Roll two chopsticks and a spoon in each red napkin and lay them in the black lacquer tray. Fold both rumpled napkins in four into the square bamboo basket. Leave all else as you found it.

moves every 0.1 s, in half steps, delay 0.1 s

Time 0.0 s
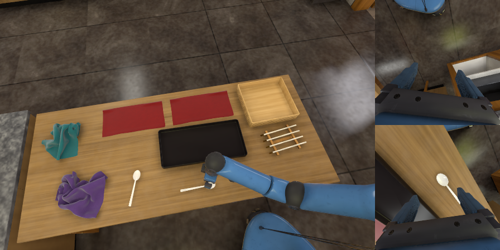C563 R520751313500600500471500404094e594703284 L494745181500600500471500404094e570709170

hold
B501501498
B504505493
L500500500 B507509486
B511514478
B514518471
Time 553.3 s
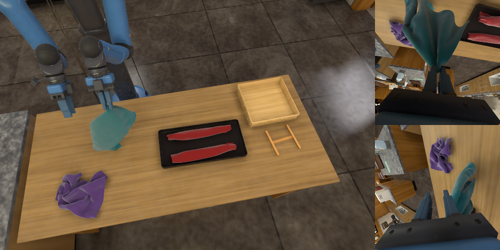C563 R377682359509579439484562577030e333689440 L415680365509579439599500515011e414691455

hold
hold
hold
hold
R490500504 L498496500498500500500
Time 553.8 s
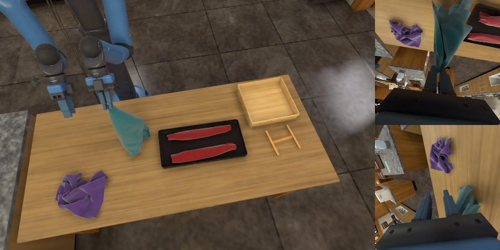C563 R377682359509579439484562577030e333689440 L415680365509579439599500515011e414691455

R478500508 L496490498
R460500512 L494482494496500498500
R446502513 L492476492492500498500
R438502515 L488474492490498498500
R436502517 L488472492492498498500
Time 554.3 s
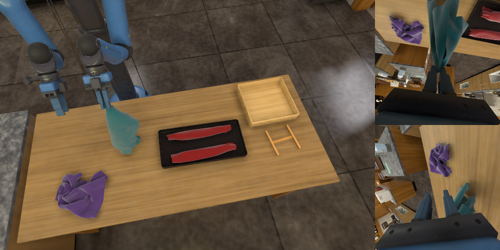C563 R365683362509579439484562577030e327692445 L414675363510576435599500516011e413691453

R436504517500498500500 L490470490492500500500
R436506515 L490472490492500500500
R442516517504500500500 L486474492492500498500
R448528517506500500500 L482476492492498498500
R456540518510500502500 L478478490494500500500
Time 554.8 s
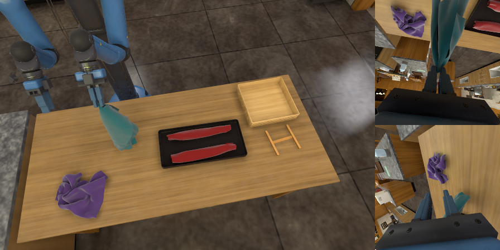C563 R349687366510580441483560578030e318695453 L410668360512571430599500516011e411689450

R460550518512502502500 L474480490494500500500
R462556518514502502500 L472480492494500498500
R464556520514500502500 L472480492494500498500
R464556520512500502500 L472480492
R464556518512500502500 L474480492496500500500
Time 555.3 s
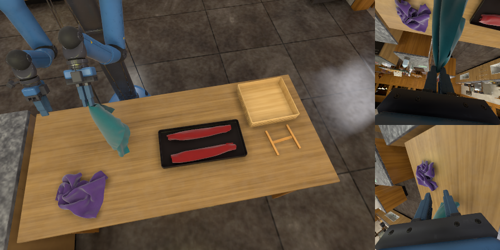C563 R338701371509587451483550585030e312696462 L403662358512567427599500516011e407687447

R464554518512500504500 L474482492496500500500
R468550518512500502500 L476484492496500500500
R476536512510500502500 L482486494496500500500
R486522508506500502500 L490490498
R494510504 L496496500
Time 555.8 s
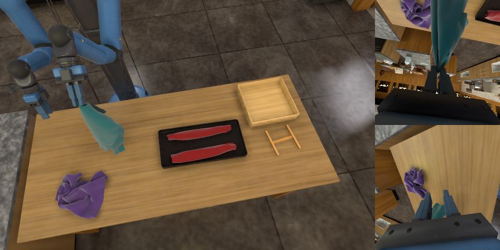C563 R331713375507591460482541589030e310697467 L397658356512565425599500517011e404686444

L498498500
R500500502
hold
hold
hold
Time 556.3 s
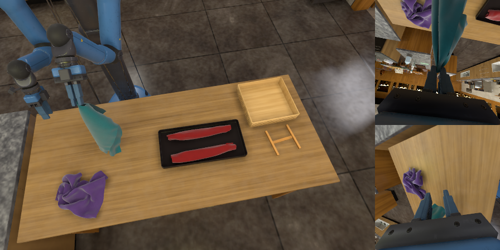C563 R330713375507591460482541589030e310697468 L397658356512565425599500516011e403685444

hold
hold
hold
hold
hold
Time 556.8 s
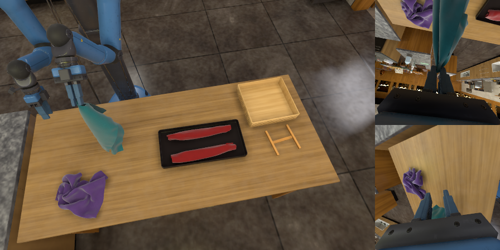C563 R330713375507591460482541589030e310697468 L397658356512565425599500516011e403685444

hold
hold
hold
hold
hold
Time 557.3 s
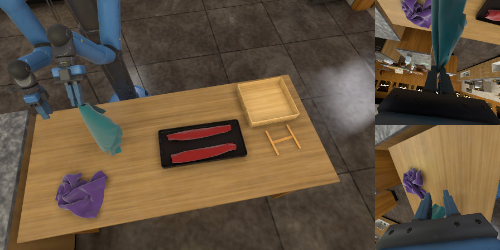C563 R330713375507591460482541589030e310697468 L397658356512565425599500516011e403685444

hold
hold
hold
hold
hold
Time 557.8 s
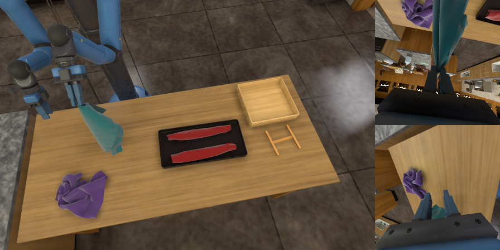C563 R330713375507591460482541589030e310697468 L397658356512565425599500516011e403685444

hold
hold
hold
hold
R498502500 L506502500500504496500
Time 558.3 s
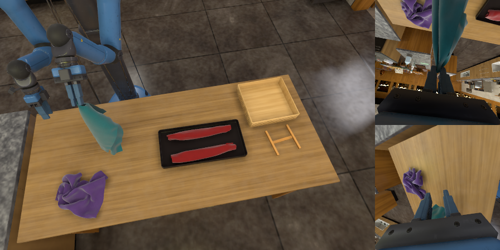C563 R330713375507591460482541589030e310697468 L397658356512565425599500516011e403685444

R494504500502500500500 L510504498502508490500
R490508498 L518508496504512486500
R486510498502500500500 L524510494504516482500
R482514498 L530514494504520478500
R482514498502500500500 L530514496506522476500
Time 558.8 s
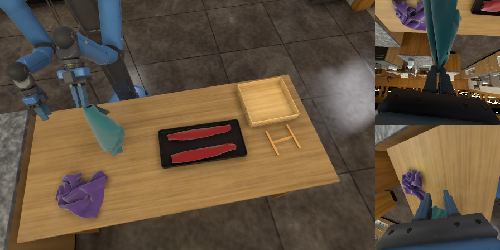C563 R327716374507592461482539590030e310697468 L402661354512565425599485503011e407686445

R482514498504500500500 L530514496506522476500
R482514498504500502500 L530514494506522476500
R482514498 L530514494506522476500
R482512496502500500500 L530514494504520476500
R482514498504500500500 L532514494504520476500
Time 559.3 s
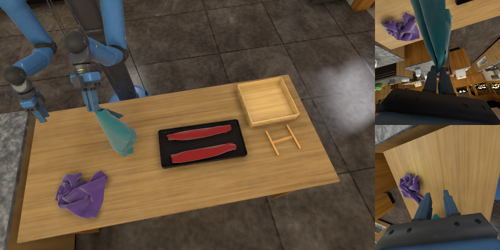C563 R323720374506593463481537591030e310697468 L410665353511567427593466483011e410687446

R482514498 L530514496506522476500
R482514498502500502500 L524516498506520478500
R480516498504500502500 L516522502508518480500
R476522496506500500500 L502534514510514486500
R474524496506500500500 L486546526512508492500
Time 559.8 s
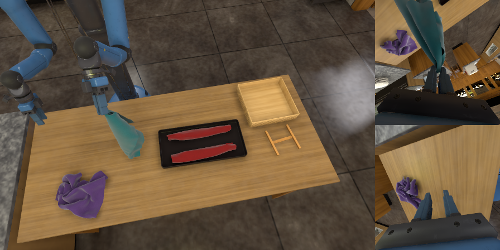C563 R317725373506594468481533593030e310697467 L416671354511570430578450463011e413689449

R472526496506500502500 L474554534512504496500
R470528496506500502500 L468556536514504498500
R470530496506500502500 L466558538516504500500
R472528498506500502500 L468560538516504500500
R474524498506500500500 L468560538514504500500
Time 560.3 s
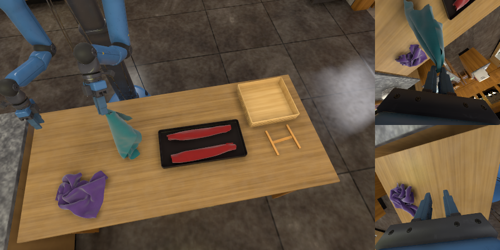C563 R310732372505596473480528594030e310697465 L408685362510578438576454454011e412692457

R478520496506502500500 L466558538514502500500
R488512498 L464558538514502502500
R494504500 L464556538514502502500
L464556538514500502500
R500500500 L462556538514500502500
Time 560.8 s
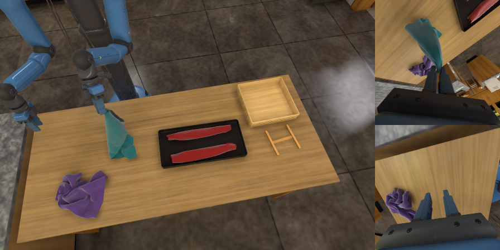C563 R306736371504597476481524595030e310697463 L398703373509586450575462447011e411695468

L462556536514500502500
L464558536514500502500
L464556536514500502500
L462556538514500502500
L462556538514500504500
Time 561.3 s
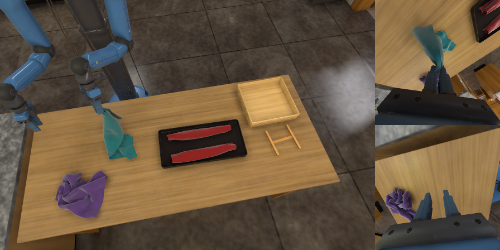C563 R306736371504597476481524595030e310697463 L388717382507592460576469443011e411696473

L464556538512500504500
L464556536512500502500
L464556536512502502500
L464556536514502502500
L462556538514500502500
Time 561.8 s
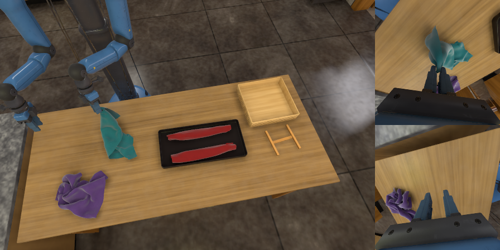C563 R306736371504597476481525595030e310697463 L378733392505596472576478439011e412696477

L462554538512500502500
L464554536512500504500
L464556536512500504500
L462554538510500502500
L460552538508500502500
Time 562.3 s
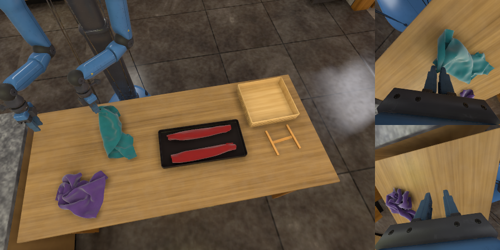C563 R306736371504597476481524595030e310697463 L367749402503598483577487438011e411696478

L462552538508500502500
L462552536508500502500
L462552536506500502500
L462548536506500502500
L466544534506500502500
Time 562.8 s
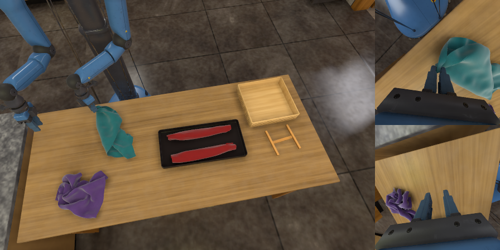C563 R306736371504597476481524595030e310697463 L356765413502600490577492437011e408696477

L474534524506500502500
L484522516
L492510508
hold
hold
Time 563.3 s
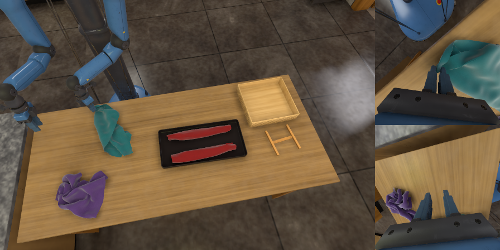C563 R306736371504597476481525595030e310697463 L351770417501600493577495437011e406696476

L500498500
hold
L500500500500500500519
hold
hold
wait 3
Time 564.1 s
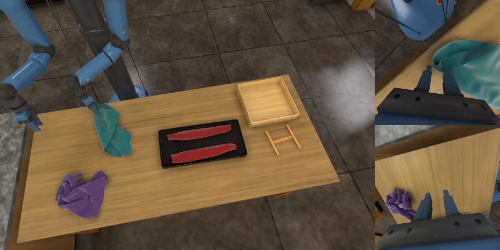C563 R306736371504597476481525595030e310697463 L351770417501600493577495437030e406696476

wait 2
R510496502502500500500 L500486502
R524494504506500502500 L500472502
R540490506508500502500 L504454500500502500500
R550488507510500502500 L510440496500506498500
R552490505510500502500 L524440484502510498500
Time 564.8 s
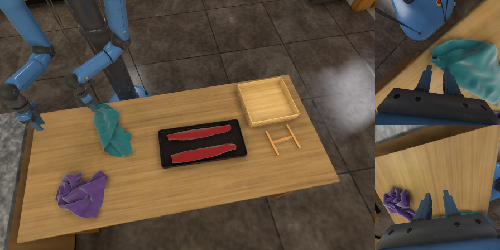C563 R311735372503598479481521596030e310696461 L352764417501600493577495436030e407696477

R550494501508500500500 L540450470502514498500
R544498498508500500500 L550456461500518498500
R542500496506500500500 L554458455500520498500
R540500496506498500500 L557460451500520498500
R540500498506498500500 L559460451500520498500
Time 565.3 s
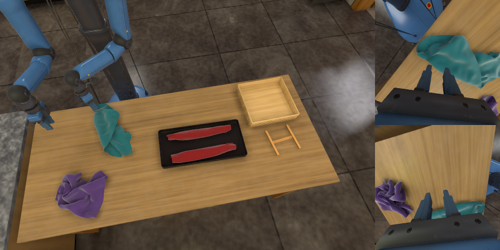C563 R325733372502599487481513597030e312696455 L364749407501600493565494425030e410696476

R540498496506500500500 L558462453500520498500
R540498496506500500500 L557462451500520498500
R540500494506500500500 L557466449500520498500
R538500492504500500500 L557472447502520498500
R534500488504500500500 L557482443502520498500
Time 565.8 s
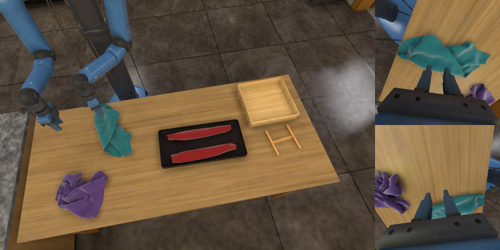C563 R336733371501600493480507598030e315695449 L380739394500600494550494413030e410695469

R532500486504500500500 L555488439502520498500
R532500486504500500500 L555490437504520498500
R532498486504500500500 L555490437504520500500
R532498486504500500500 L555492437502518500500
R532500486504500500500 L555492439502518498500
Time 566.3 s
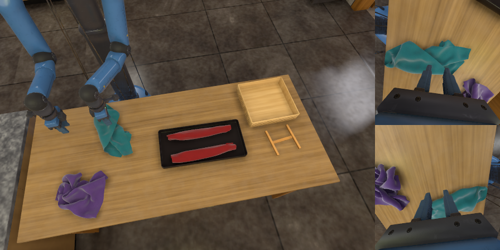C563 R345733367501600497480504598030e319692442 L395736376500600497532498405030e411691454

R532500486504500500500 L553492441502518498500
R530498488504500500500 L549492444502518500500
R520498490 L536494458502514500500
R512500494 L522496474502508500500
R506500498500500500500 L510496488
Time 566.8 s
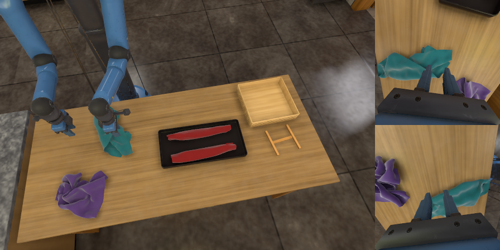C563 R352733363500600500480500598030e323690437 L408735362500600500517500401030e414685441

hold
hold
hold
L500502500
R500508500e500508500 L500510500e500510502
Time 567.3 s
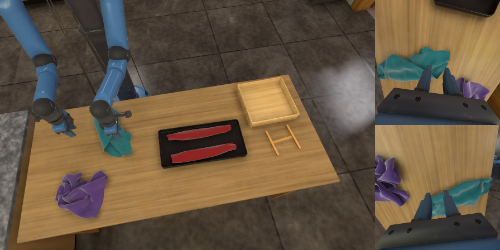C563 R353733363500600500480500598030e323690436 L409734361500600500517500401030e414685441

R500524500e500524500 L500524500e500526502
R500540500e500538500 L500538500e500538502
R500548500e500542500 L500548500e500542502
R500548500e500542500 L500550500e500542502
R500544500e500542500 L500544500e500542502
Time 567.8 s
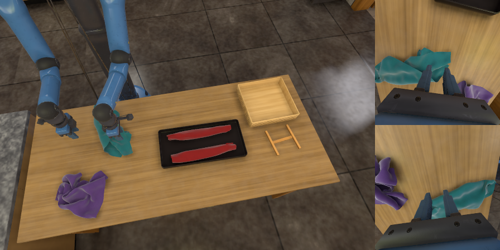C563 R353743363500600500480500598030e323699437 L409744361500600500517500401030e414694441

R500542500e500542500 L500540502e500542500
R500540502e500542500 L500538502e500542500
R500530502e500540498 L500532500e500540500
R500516500e502530498 L500516500e500530498
hold
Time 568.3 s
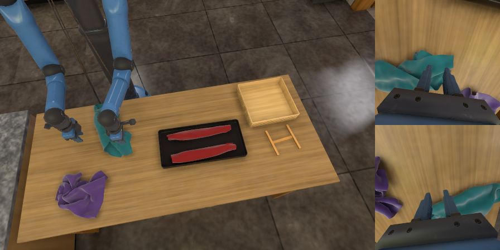C563 R353753363500600500480500598030e323710436 L409755362500600500517500401030e414705441

hold
hold
hold
L500508496500498500510
L502516492500492500500
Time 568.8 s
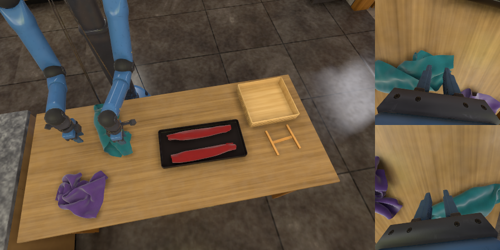C563 R353753363500600500480500598030e323710436 L409755361500600500517500401030e414704440

L506524486500486498500
L508532480500480498500
L508538476498478500500
L506542478498478500500
L506542484500484500500
